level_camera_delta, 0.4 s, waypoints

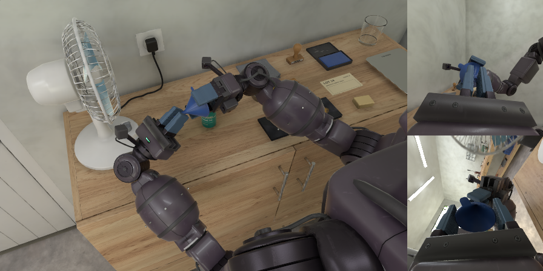R -43 516 519, -84 -6 -54, -28 90 33, 67. L -83 516 485, 70 -58 41, 59 15 -80, 10. Camera 745, -4 77 63, 100 5 0

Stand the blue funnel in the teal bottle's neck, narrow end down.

R500500500500500500494 L497502498500500500524
